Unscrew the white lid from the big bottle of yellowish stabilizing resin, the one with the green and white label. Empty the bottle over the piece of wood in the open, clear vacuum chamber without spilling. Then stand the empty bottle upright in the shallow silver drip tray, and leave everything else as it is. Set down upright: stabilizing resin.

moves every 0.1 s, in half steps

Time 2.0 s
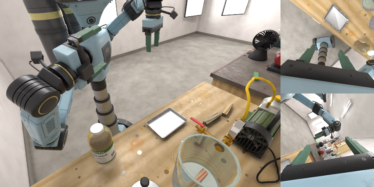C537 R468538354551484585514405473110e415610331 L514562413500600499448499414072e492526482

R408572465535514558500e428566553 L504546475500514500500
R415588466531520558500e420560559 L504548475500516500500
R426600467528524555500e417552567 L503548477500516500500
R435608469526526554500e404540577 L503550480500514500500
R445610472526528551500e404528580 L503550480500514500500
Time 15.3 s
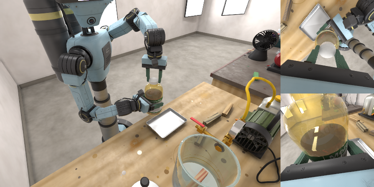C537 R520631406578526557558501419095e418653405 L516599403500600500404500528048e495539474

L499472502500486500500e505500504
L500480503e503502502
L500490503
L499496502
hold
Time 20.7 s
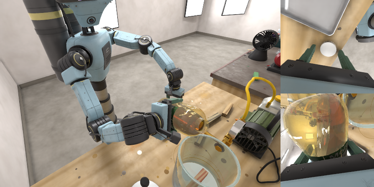C537 R535598343575533558495589455095e453627353 L551657422507600495427509568072e509578485

R498490503508500503500 L496432512
R498492503506500502500 L488422531
R496494505506500502500 L477422548
R495494506506500502500 L470428561
R496492505506502502500e491500493 L467438568
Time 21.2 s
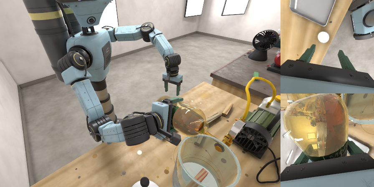C537 R534597344574532560492592461095e453626353 L547638431507600494427509568072e514560500

R496492505506500502500e484498488 L466446572
R496492505506500502500e486496489 L467450574
R496492502506500502500 L472452565
R496492502506500502500 L478458551
R498494503506500502500 L483472535
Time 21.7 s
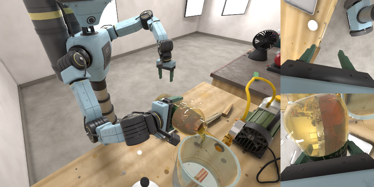C537 R534596345573531561489593466095e450626351 L540624449507600494427509568072e514547520

R498494503506500502500 L490484523
R496494505505500504500 L493494512
R496494505505500504500
R496494505506500502500
R498492503506500502500
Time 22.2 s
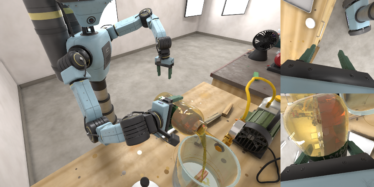C537 R533596346572530563486595471095e451626351 L538622451507600494427509568072e513545523

R498492503506500502500
R496492502506500502500
R496494502506500502500
R497494500506500502500
R499492502506500502500
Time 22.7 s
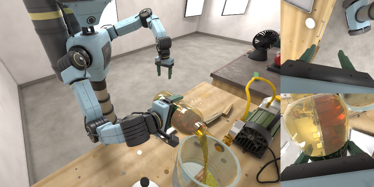C537 R533595346571528564483596477095e451626351 L538622451506600495427508568072e513545523

R498492503506500502500
R498492503506500502500
R498492503505500504500
R498492503505500504500
R496492502506500502500
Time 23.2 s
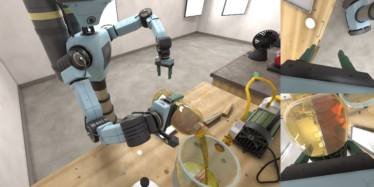C537 R533594347570527566480596482095e451626351 L538622451506600495427508568072e513545523

R497492500506500502500
R499492502506500502500
R499492502504500501500
R499490502506500502500
R499490502506500502500
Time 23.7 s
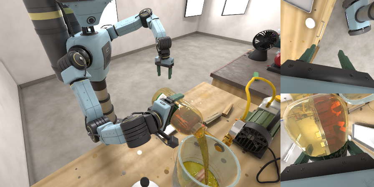C537 R533593347569525568478597488095e452625351 L538622451506600495427508568072e513545523

R498492499506500502500
R498494499506500502500
R501492498505500504500
R503492500505500504500
R500492500506500502500e498498493
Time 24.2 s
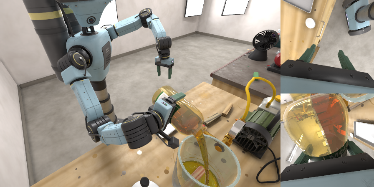C537 R533592347569523569474596493095e453624351 L538622451506600494427508568072e513545523

R500494500506500502500e490498490
R500494500506500502500e489496489
R498492499503500502500 L500498500
R498494499505500504500
R501494498506500502500
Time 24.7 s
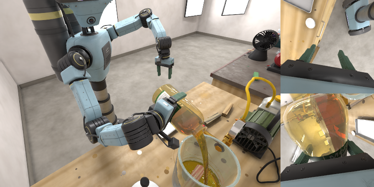C537 R533591347568522570471596498095e451623349 L538622451506600494427509568072e513545523

R501494498506500502500
R500492497506500502500
R500492497506500502500
R501492498503500502500
R502494497503500502500
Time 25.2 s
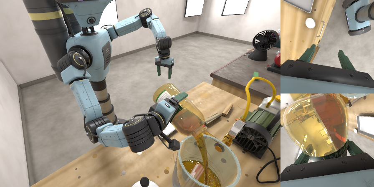C537 R533589346567520571469595503095e452622348 L538622451506600494427508568072e513545523

R501494496506500502500
R501492496506500502500
R501492496505500504500
R500496497505500504500
R501496498506500502500
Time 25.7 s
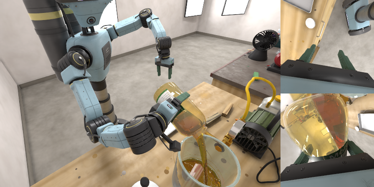C537 R534588345567518572466594508095e453621348 L538622451506600494427508568072e513545523

R502494497506500502500
hold
hold
hold
hold
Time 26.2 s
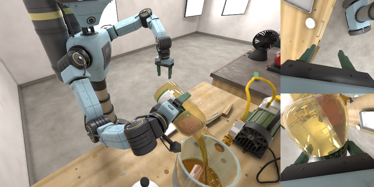C537 R534587344566517573465593511095e454621347 L538622451506600494427509568072e513545523

R501496498502500501500
R501494496505500504500
R502492494509500505500
R505490494511500506500
R506490492511500506500
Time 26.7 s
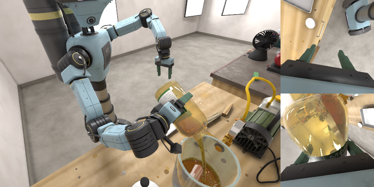C537 R535586343566514574461591517095e455619347 L538622451506600494427509568072e513545523

R505490491511500506500
R504490488512500507500
R506488487512502507500
R508486486515502507500
R510484485517500508500
